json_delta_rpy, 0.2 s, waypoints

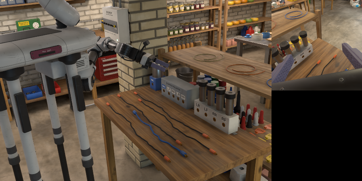R 551 -311 393, 49 -78 -38, -81 -57 14, 110. Base. Camera -484 -1316 858, 59 71 -38, 75 -66 -6

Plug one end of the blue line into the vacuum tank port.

{"arm": {"position": {"x": 10.9, "y": 46.2, "z": -77.8}, "rotation": {"roll": 9.4, "pitch": 22.1, "yaw": 21.1}}, "base": {"forward": -0.1, "left": 0.3, "turn_left": 0.0}}
